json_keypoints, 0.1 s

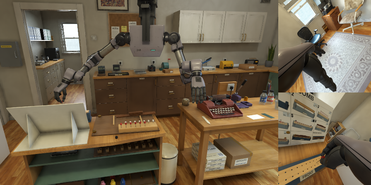R 420 -617 1034, 0 0 -100, 87 -50 0, 3, tips 15 38 124, 21 58 126, 5 54 125, -12 43 56, -28 40 51. L 489 349 1126, 0 0 -100, -100 0 0, 96, tips 15 12 123, 26 -105 124, 5 -106 125, -16 -106 122, -40 -102 103. Base. Camera 1522 166 1478, -94 -15 -30, -16 99 -1
{"right": {"points": [419.3, -617.4, 1153.6, 409.8, -611.5, 1033.6, 429.8, -623.1, 1033.7], "thumb": [15.2, 37.6, 123.7], "index": [21.4, 57.8, 125.7], "middle": [5.0, 53.5, 125.1], "ring": [-11.8, 43.3, 56.0], "little": [-27.8, 40.4, 50.7]}, "left": {"points": [489.2, 349.4, 1245.7, 431.2, 349.4, 1125.7, 547.2, 349.4, 1125.7], "thumb": [15.0, 12.0, 123.1], "index": [25.9, -105.4, 124.4], "middle": [5.0, -106.2, 125.3], "ring": [-16.1, -106.4, 121.7], "little": [-39.7, -102.0, 103.2]}, "base": [0.0, 0.0, 0.000]}

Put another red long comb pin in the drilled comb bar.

{"right": {"points": [418.4, -616.4, 1152.4, 409.9, -611.4, 1032.4, 427.2, -621.5, 1032.5], "thumb": [16.2, 47.7, 120.4], "index": [20.4, 50.1, 123.1], "middle": [5.0, 50.3, 123.6], "ring": [-11.7, 43.4, 56.0], "little": [-27.4, 39.7, 51.3]}, "left": {"points": [487.9, 350.5, 1245.5, 430.1, 350.3, 1125.4, 546.1, 350.4, 1125.6]}, "base": [7.5, -8.9, -0.028]}
